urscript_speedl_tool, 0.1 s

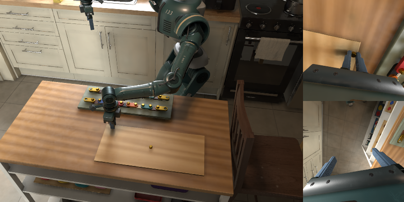R -366 774 1442, 0 100 0, 32 0 -95, 110. L -195 1020 855, -1 100 0, 16 0 99, 15. Base. Camera 1043, 0 71 71, 100 0 0

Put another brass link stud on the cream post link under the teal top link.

speedl(in_tool([0.000, 0.000, 0.000, 0.00, 0.00, 0.00]), a=5) # right
rq_move(0) # right
speedl(in_tool([0.000, 0.000, -0.069, 0.00, 0.00, 0.00]), a=5) # left
rq_move(255) # left
set_base([0.000, 0.000, 0.00])
